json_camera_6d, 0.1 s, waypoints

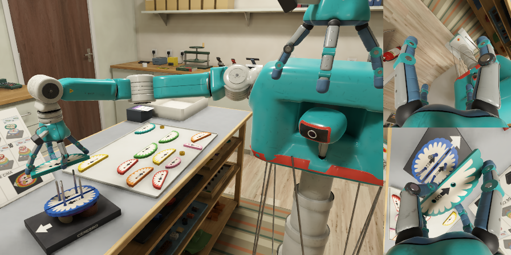R -383 99 790, -1 94 35, -74 -25 63, 49, tips 0 -31 122, 80 0 120, 0 31 122, -85 0 118. L 207 -79 428, -1 94 35, -90 -16 41, 126, tips 0 73 123, 73 0 123, 0 -73 123, -73 0 123. Base. Camera 550, 1 -94 -35
{"right": {"position": [-0.383, 0.099, 0.790], "rotation": [-0.676, 0.255, -0.691, -0.736, -0.245, 0.631], "gripper": 0.049, "thumb": [0.000, -0.031, 0.122], "index": [0.080, 0.000, 0.120], "middle": [0.000, 0.031, 0.122], "ring": [-0.085, 0.000, 0.118]}, "left": {"position": [0.207, -0.079, 0.428], "rotation": [-0.443, 0.308, -0.842, -0.897, -0.162, 0.412], "gripper": 0.126, "thumb": [0.000, 0.073, 0.123], "index": [0.073, 0.000, 0.123], "middle": [0.000, -0.073, 0.123], "ring": [-0.073, 0.000, 0.123]}, "base": [0.000, 0.000, 0.000]}

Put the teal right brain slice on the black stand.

{"right": {"position": [-0.375, 0.102, 0.783], "rotation": [-0.684, 0.252, -0.684, -0.729, -0.249, 0.638], "gripper": 0.034, "thumb": [0.000, 0.002, 0.103], "index": [0.075, 0.000, 0.122], "middle": [0.000, -0.013, 0.092], "ring": [-0.085, 0.000, 0.118]}, "left": {"position": [0.207, -0.079, 0.427], "rotation": [-0.442, 0.307, -0.842, -0.897, -0.160, 0.413], "gripper": 0.126, "thumb": [0.000, 0.073, 0.123], "index": [0.073, 0.000, 0.123], "middle": [0.000, -0.073, 0.123], "ring": [-0.073, 0.000, 0.123]}, "base": [0.000, 0.000, 0.000]}
